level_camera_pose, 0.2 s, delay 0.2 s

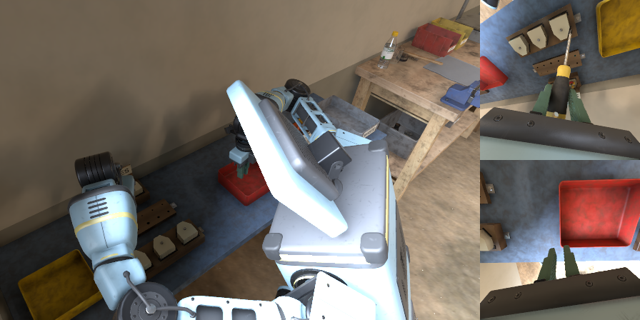R 68 818 817, 0 100 0, 59 0 81, 15. L -270 706 578, -6 92 39, -99 0 -14, 33. Base. Camera 973, 5 68 73, 100 -7 0
R517705454500600500559500581015 L433677395494592539401500486033 B500500500

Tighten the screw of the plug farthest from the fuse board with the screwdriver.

L432677389473584548412500452000
